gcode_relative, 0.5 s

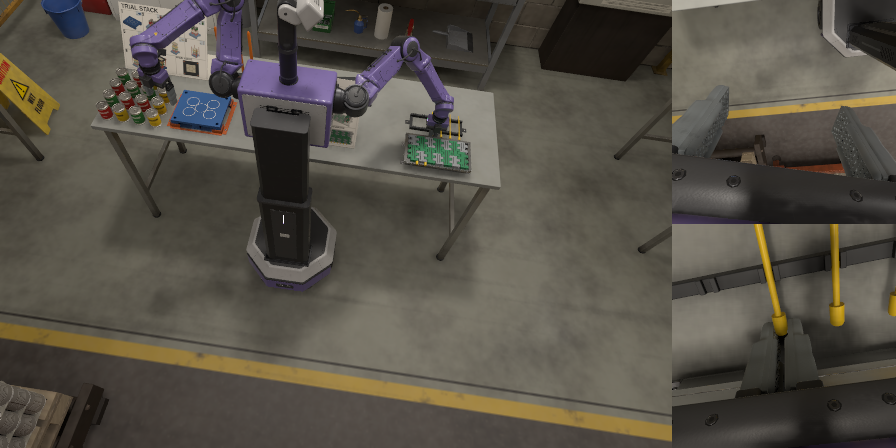R 303 -633 20, 0 -1 -100, -1 -100 1, 10. L -7 472 356, 0 0 -100, -29 -96 0, 94. Base. Camera -1134 -247 1525, 51 0 -86, 13 -99 7

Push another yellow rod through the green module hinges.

T1 G91 G1 X12.0 Y0.3 Z8.4 A0.0 B0.0 C0.0 S0.0
